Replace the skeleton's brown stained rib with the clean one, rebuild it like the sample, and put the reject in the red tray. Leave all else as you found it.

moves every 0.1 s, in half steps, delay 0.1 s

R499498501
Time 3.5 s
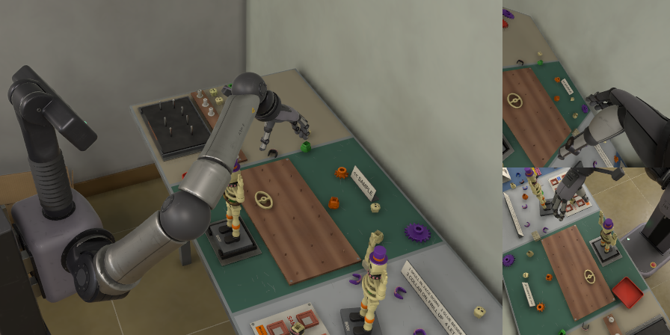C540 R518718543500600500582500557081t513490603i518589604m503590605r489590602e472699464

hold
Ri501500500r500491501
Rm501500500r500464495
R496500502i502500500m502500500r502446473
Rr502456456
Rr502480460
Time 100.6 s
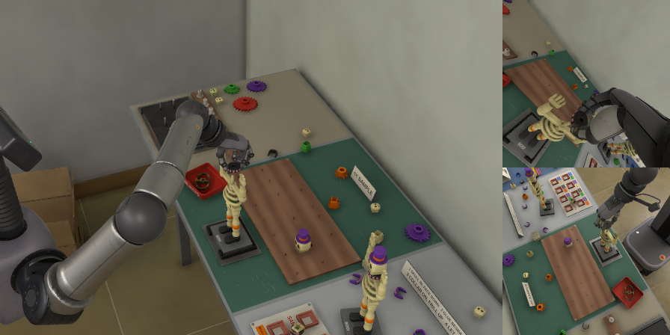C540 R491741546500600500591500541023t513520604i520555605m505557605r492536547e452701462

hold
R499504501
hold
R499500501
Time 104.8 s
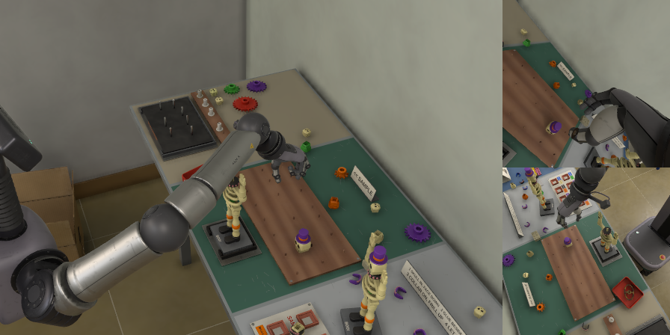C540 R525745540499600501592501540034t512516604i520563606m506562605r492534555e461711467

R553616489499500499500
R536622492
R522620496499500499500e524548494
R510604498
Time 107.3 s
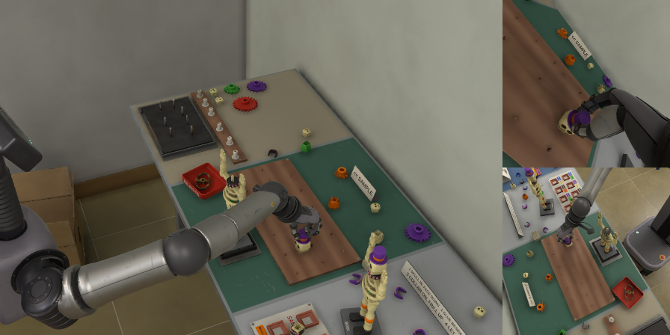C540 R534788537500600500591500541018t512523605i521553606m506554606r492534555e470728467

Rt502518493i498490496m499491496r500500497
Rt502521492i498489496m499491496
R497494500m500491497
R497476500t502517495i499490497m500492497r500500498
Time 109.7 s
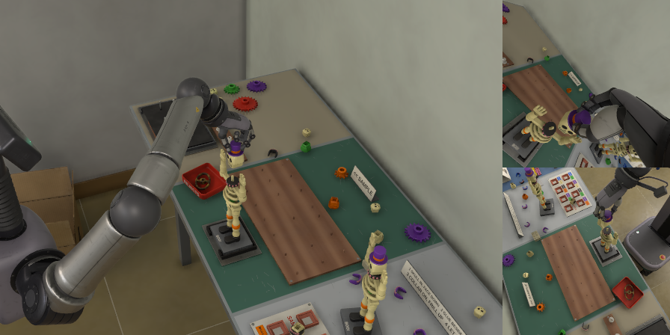C540 R491727546500600500591500541016t512524604i520552606m506553605r492536547e450699464

R495526503t503518494i498490496m499491496
hold
R499504501
hold
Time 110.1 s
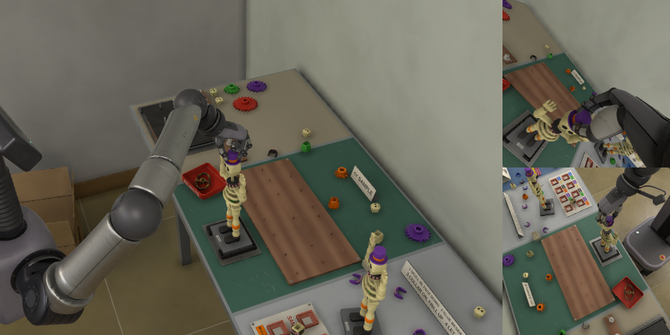C540 R490733546500600500591500541016t512524604i521552606m505553605r492536547e451699463

hold
hold
R497502500500506500500
R497506500500510500500
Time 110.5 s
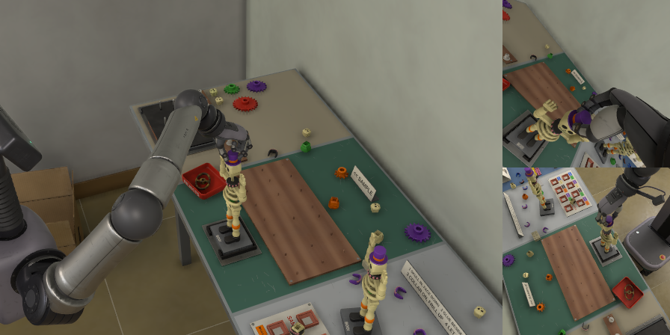C540 R491733546500600500591500541016t512524604i521552605m505553605r492536547e451699463

R497510500500510500500
R497514500
R499514501
R499514501
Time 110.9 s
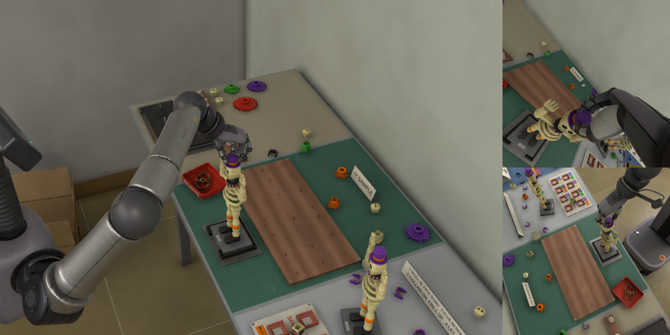C540 R490736546500600500593500536016t512524604i521552605m505553605r492536547e450699464

R499512501
R497510500
R497506500
hold
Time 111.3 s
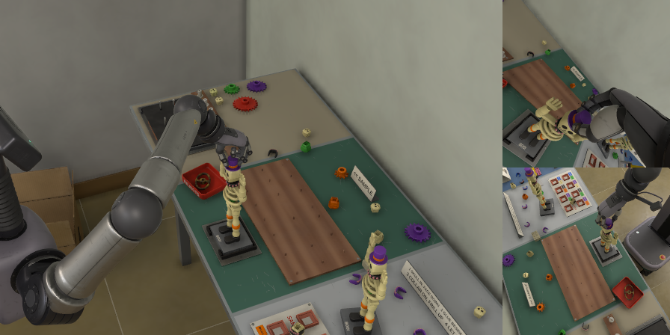C540 R490738546500600500593500536016t512524604i521552605m505553605r492536547e451699464

hold
R499508501
R499514501
R499520501t503519494
R499528501t503520493i498489497e510510498
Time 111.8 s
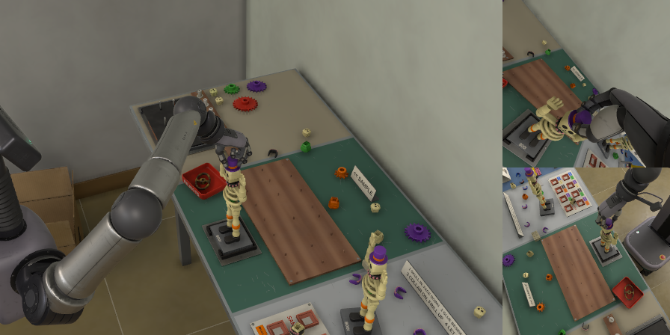C540 R490738546500600501593500536016t512524604i521551605m505553604r492536547e451699463

R500534500
R501540501
R501542501
R503546503
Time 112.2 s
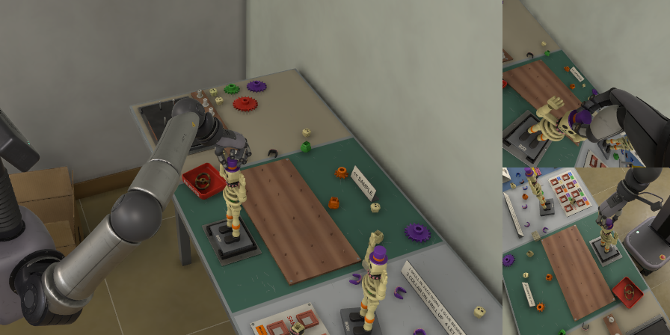C540 R490738546501600502593498536015t512525604i521552606m505553604r492536547e451700463

R503546503495500503500
hold
R503538503
R503528503
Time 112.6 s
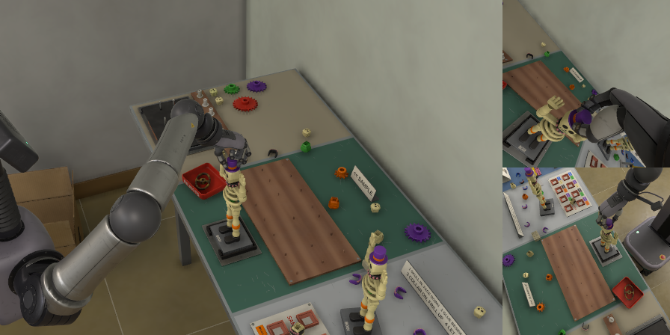C540 R490739546502600503593497536015t512525604i521552606m505554605r492536547e451700463

R503520503
R503512503
R501508501
R501504501
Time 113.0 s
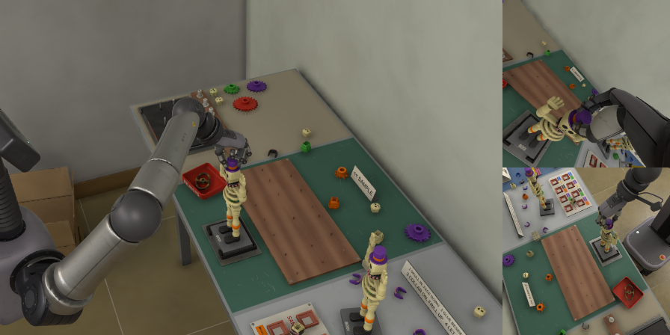C540 R490738546501600501593499536015t512525604i521551606m505553604r492536547e451699463

hold
hold
hold
R499500501500500500500
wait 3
R499498501
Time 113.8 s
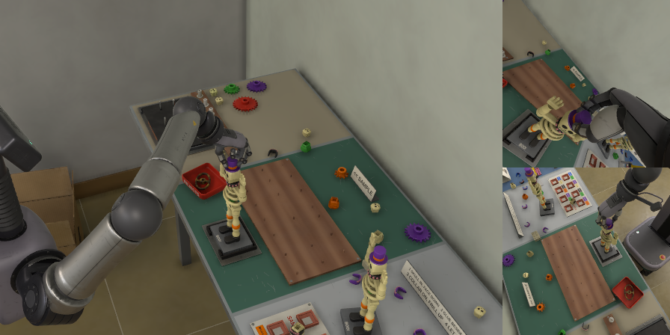C540 R490738546500600501593499536015t512524604i521551606m505553605r492536547e451699463

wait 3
R499500501t502514496i498492497m500493498
Rt500504499i499498499m500498499
Rt500499500i500501500m500501500
Rt500498500i500502500m500503500
Rt500497500i500503500m500504500
Rt500496500i500505500m500505500
Rt501495500i500508500m500504500r500499504
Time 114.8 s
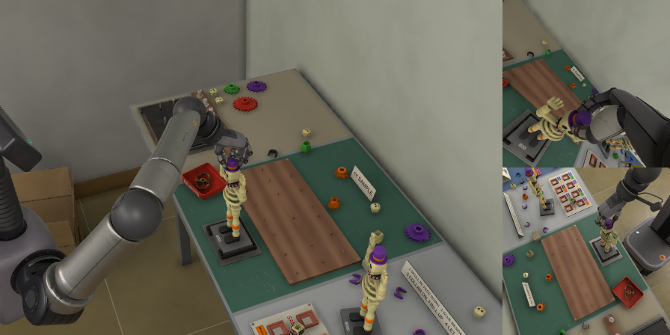C540 R490738546500600501593499536022t512521604i521554606m506557605r492536547e451699463

Rt501497500m500503500r500498505
Ri499503499r500498506
Rr500499505
R497494500t500496500i499504500m500505500
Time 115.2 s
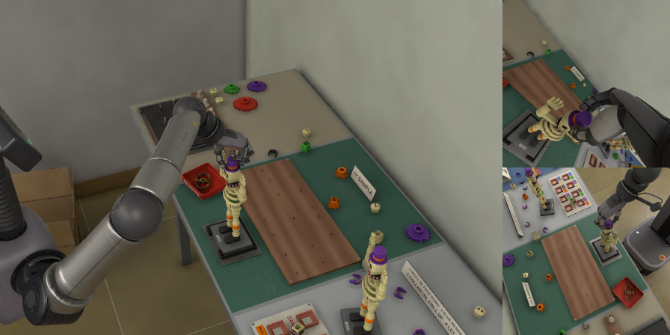C540 R490738546500600501593499536031t513517604i520561605m506560605r492534553e451699463

R499474501t500488500i500513500m500513500
R497450500t500480500i500521500m500521500
R486428495t500479500i500520500m500520500
R468420488t500486500
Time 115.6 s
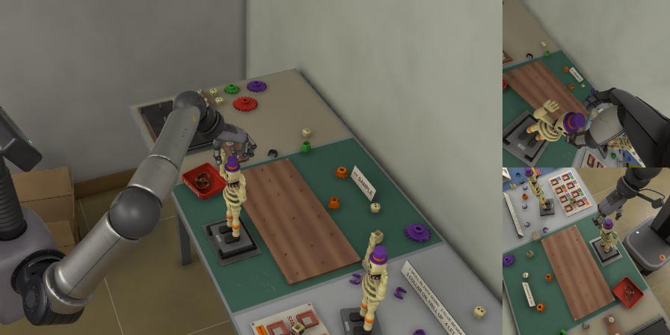C540 R490733546500600501593500536061t513503605i520577606m506577605r492534555e450699464

R439432475e472476477
R416452465e471476461
R406472459e472478451
R409486461
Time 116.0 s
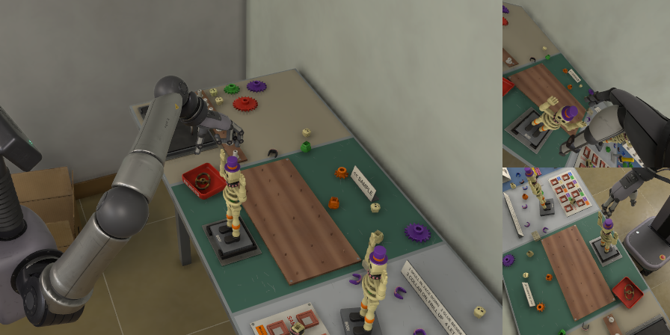C540 R480723542500600501593499536080t513493604i520586605m506585605r492534555e445695460

R428494470499500501500
R448498480e492496476
R471498490e502502489
hold
